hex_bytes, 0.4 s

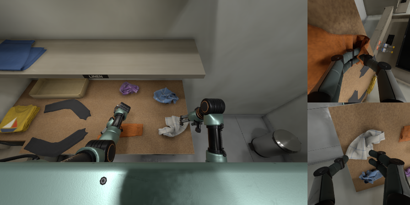R 201 646 259, -17 98 9, -98 -18 9, 49, tips 0 -34 146, 12 32 146, -12 32 146. L -327 780 218, -58 58 -58, -41 -82 -41, 0, tips 0 9 146, 12 -2 148, -12 -5 147. Base. Head 0 58. Camera 1618, 0 85 53, 100 0 0

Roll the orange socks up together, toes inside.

8008008008008008009D28008008008008008008008008007FF80D7C3835800800CB3800A0E8BA8005E789580062A884800800800800800
